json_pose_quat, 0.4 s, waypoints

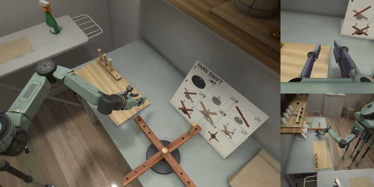R 795 -208 123, 81 -7 -58, -7 -100 1, 40. Base. Camera 322 -614 983, 46 39 -80, 65 -76 0
{"arm": {"position": [0.795, -0.208, 0.123], "rotation": [0.023, 0.889, -0.028, 0.456], "gripper": 0.040}, "base": [0.000, 0.000, 0.000]}

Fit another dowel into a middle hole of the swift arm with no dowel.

{"arm": {"position": [0.806, -0.059, 0.139], "rotation": [0.005, 0.891, 0.000, 0.454]}}
